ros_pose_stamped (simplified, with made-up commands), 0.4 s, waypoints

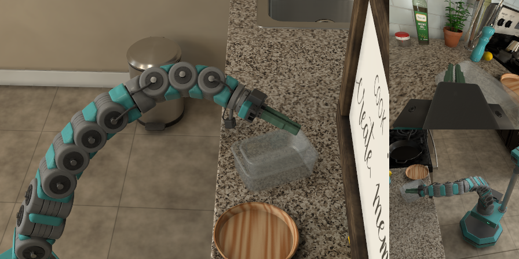R 660 -405 1014, 37 -89 -28, -91 -41 11, 5. Camera -253 -1161 2108, 45 57 -68, 76 -65 -4
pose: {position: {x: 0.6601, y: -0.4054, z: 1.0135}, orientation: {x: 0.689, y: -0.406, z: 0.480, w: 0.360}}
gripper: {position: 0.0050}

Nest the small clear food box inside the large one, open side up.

pose: {position: {x: 0.6612, y: -0.4063, z: 0.9840}, orientation: {x: 0.699, y: -0.411, z: 0.468, w: 0.352}}
gripper: {position: 0.0039}
